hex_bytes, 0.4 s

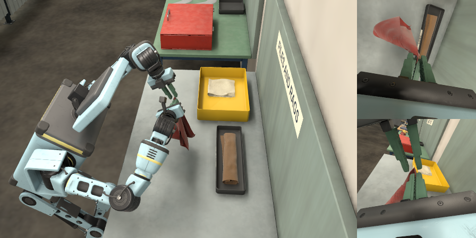R -37 958 1220, 21 16 96, 87 -47 -11, 2. L -49 936 1245, 46 89 -4, 88 -46 -11, 16. Base. Camera 1276, -2 65 76, 100 3 0

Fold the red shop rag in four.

7F07FF7BC800800800FD1862802604800800800CC1800800800
